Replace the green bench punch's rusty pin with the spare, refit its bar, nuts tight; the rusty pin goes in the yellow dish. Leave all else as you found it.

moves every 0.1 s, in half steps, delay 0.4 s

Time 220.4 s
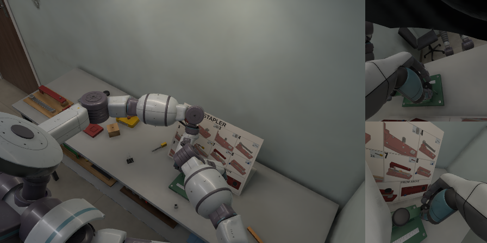C546 R535791435501600500599499515021t523537654i534577654m509580655e544734322 L501792458500600499528501596021t522464654i534423654m509422655e404735492

R499498496502400502500t499495499m500502499 L498498500498400498500t500503500m500496500
R500498498502402502500t499499500 L498496500498404498500m500499500e405480544
R502498500504410503500 L498496500497410496500
R502498500504418503500t500501500i499501500 L500496500499418496500e434456527
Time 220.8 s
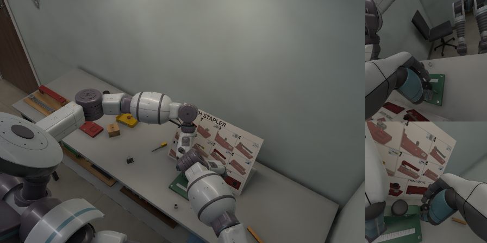C546 R535791435501600500588499547028t522534654i534581654m509583655e543732314 L501792459500600500495500600028t522467653i534419654m509418655e397735497

R502500498504424503500m500500501 L500500500499424496500
R502500500502428502500 L500498498498430498500e464442513
R504500501502430502500 L498500498498432498500
R502500502502432502500 L500498498498434498500e481480506
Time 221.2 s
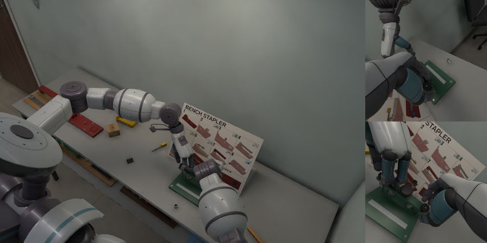C546 R535791435501600500541500591032t521531654i534583654m509584654e540729298 L501791459500600500435500576033t522469653i534416654m509415655e380732505

R502500500502434502500 L500500498500436498500e483522506
R502502502500432502500e510506532 L500502498500434498500
R502500502500428502500 L500500498500428498500
R502498502500426502500 L502498498502424498500
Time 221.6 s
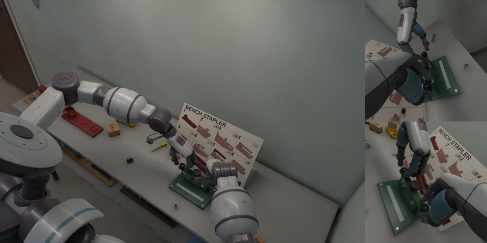C546 R535791435501600500493500600032t521531653i533584654m509584655e539728296 L501791458500600500407500536033t522469653i534416654m509415655e372721508

R500502500500416502500e516514575 L503500496502416500500
R502502502500404502500 L502500498502406500500
R501500504500396502500 L504500501502398500500e583512469
R499502504498392502500e512512619 L502502500502392500500e596510458
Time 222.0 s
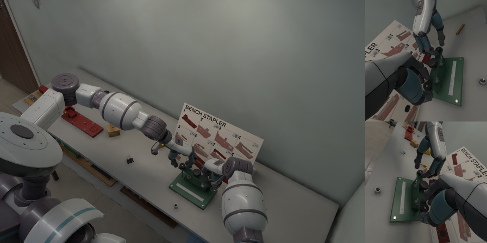C546 R535791435501600501448499585032t521531653i533584654m509584655e541729301 L501791458501600499401501488033t522469653i534416654m509415655e372723508

R499502504498390500500 L504502499504390501500
R499502504498388500500e502504619 L503502496504390503500e609502442
R500502502498400500500 L503502496502402502500e600460443
R500500502496420499500 L502500498504420503500e584422449
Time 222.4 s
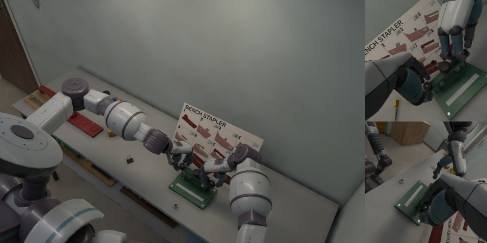C546 R535791435499600502406499535032t521531653i533584654m509584655e544733317 L501791458501600499429500430033t522469653i534416654m509415655e382727504

R498500502496448499500 L500498500504448503500e555434463
L498498500501476504500
R498498500498494498500
hold
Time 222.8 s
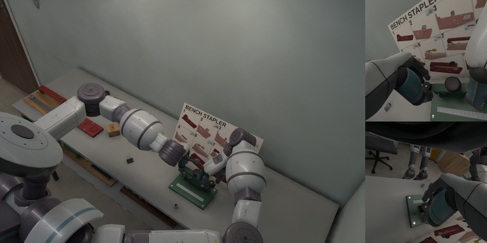C546 R536792435498600501406499465032t521531653i533584654m509584655e544734339 L502792458501600499492500400033t522469653i534416654m509415655e402726495

R500500500
Rt500502500m500497500 Lt500497500m500502500e502494498
Rt500505500i500497501m500494500 Lt500495500i500503500m500505500e503480496
R500502502 L502498498t500495500m500505500
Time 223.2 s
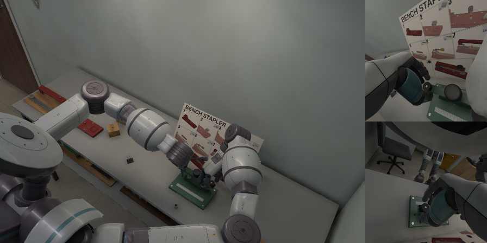C546 R535791435499600500413499450032t521531653i533584654m509584655e544734345 L501792458500600500509500400033t522469653i534416654m509415655e409718490

R500500502500502500500t500504500i500496500m500494500 L500496500500502500500t500495500i500503501m500505500e503474496
Rt500504500i500494500m500497500 L498502500500502500500t500496500i500503500m500505500e503474496
R502500500500502500500t500504500i500494500m500500499 Lt500499500i500504500m500500499e500478498
R502500500500508500500t500499500i500494500 L502498500500508500500t500501500i500506500m500499500
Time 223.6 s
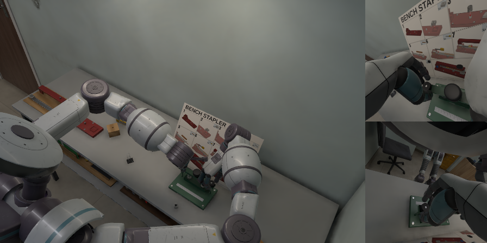C546 R535791435499600500413499450027t522534653i533583655m509580655e544734345 L502792458499600501508501400027t522466653i534417654m509419655e409717490

R500502500500524500500t500503499i500498499m500496499 L500502500500524500500
R500500500500542500500t501508498i499496498m500493499 L500502500500544500500t500496499i499500500m500502500
R500500500500566500500t501514497i499494498m500492498e504498442 L498502500500564500500t500491498i499502499m500505499
R500500500500582500500t501514496i499493498m500492497 L498500500500580500500t501485496i499504498m500507497e429498545
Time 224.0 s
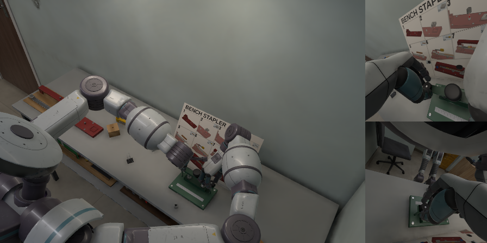C546 R535792435499600499412499452021t522537654i534578655m509578655e544734345 L502792458500600501507501400022t522464654i534421654m509421655e410712489

R500500498502590500500t501515496i499493498 L496500501500590500500t500485496i499506498e417496549
R500500498502590500500e497494403 L496500501498592500500m500507497
R500500498502592500500 L498498502498592500500
R500500498500592500500 L497498504498590498500
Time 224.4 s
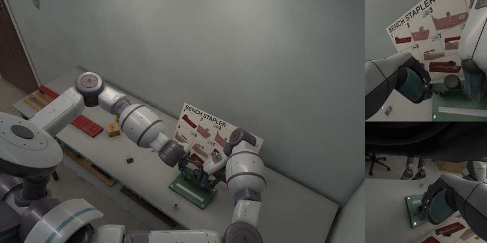C546 R535792435499600499401499484018t522538653i534578655m509576655e544734339 L502792458499600501473501404020t522463653i533423655m509421655e404710493

R498500498502592500500 L497500504498590498500t499486496e423502532
R500500500502590500500e486482411 L497500504496588497500
R502500502502582500500t506514496 L499500504496580499500
R505500505502574498500 L499500504498572500500
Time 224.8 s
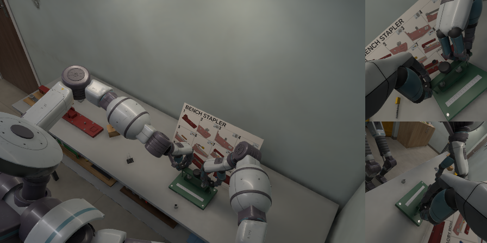C546 R535792435500600499411500545018t521538653i534577655m509576654e544733321 L501792458499600502421500438019t523462653i533423654m509422654e388708501

R503502504502568498500i498497499m499488496 L501500504498568500500
R502500500502564498500t501514496m499491497 L501498504498562500500t498488497m499509497
R500500500502560498500 L502498502498560500500
R500500502502560498500 L504500503498560500500e497572508
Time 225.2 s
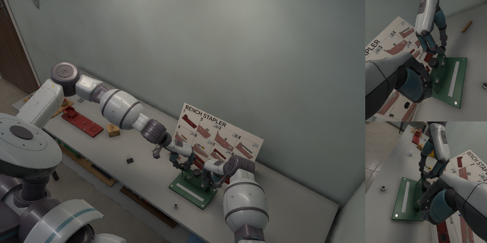C546 R535792434499600499450500587017t522538653i534575654m509578655e542730304 L501792458500600501400500492019t523461653i533423654m509421655e376707506

R500500502500564500500t498514496m500492497 L504500503498562500500e499614506
R500500502500566500500 L502500502498564502500e512618498
R500502500500570500500 L502500502498570502500
R500502500500574498500 L502500502500574502500
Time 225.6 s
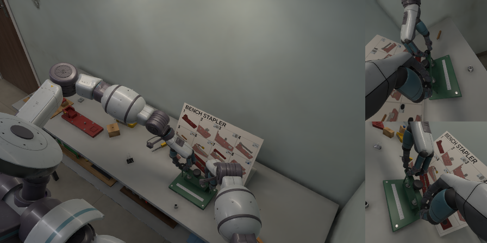C546 R535791435500600500492500600017t525538653i534576654m508576655e540729297 L501792458501600501406500535019t522461653i533423654m509421655e374709507

R502500500498580498500 L504500501500580500500e564536474
R500500500498584498500 L504500501500584502500
R500502502498588498500 L502500500500590502500
R500500502498590498500e519516587 L502500500500592502500e593506454
